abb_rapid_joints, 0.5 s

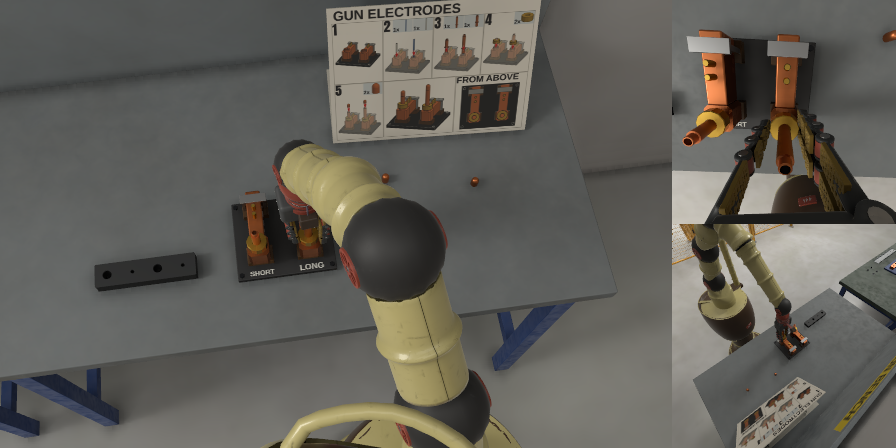R joints 1 20 12 111 -1 37 -168, 548 -11 108, 0 -1 -100, -22 -98 1, 38. Torso joints 281. Camera 38 174 1428, 35 -17 -92, -44 -90 0
MoveAbsJ [1.1,20.0,11.5,111.0,-0.6,37.3,-167.9], vmax, fine, tool0;
g_MoveTo 38.1;
Set_torso [281.0];

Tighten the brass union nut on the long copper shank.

MoveAbsJ [1.1,19.9,11.8,110.8,-0.6,37.6,-151.4], vmax, fine, tool0;
g_MoveTo 28.2;
